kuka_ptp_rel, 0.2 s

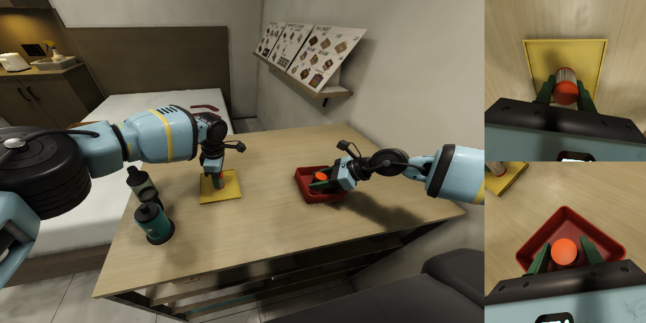R joints 130 80 -123 110 -73 32 -31, 505 -352 36, 46 50 -74, 73 -69 -1, 56. L joints 122 -2 -112 58 108 -75 131, 583 -16 35, 0 0 -100, -97 26 0, 39. Torso joints 415. Base. Camera 191 -18 468, 72 -16 -67, -22 -98 0

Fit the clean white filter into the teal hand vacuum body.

R: PTP_REL {A1 1.82, A2 0.91, A3 1.54, A4 1.11, A5 -0.74, A6 3.01, A7 2.03}
L: PTP_REL {A1 0.80, A2 0.26, A3 0.59, A4 0.41, A5 0.21, A6 -0.81, A7 0.13}
L: GRIP(23.6)
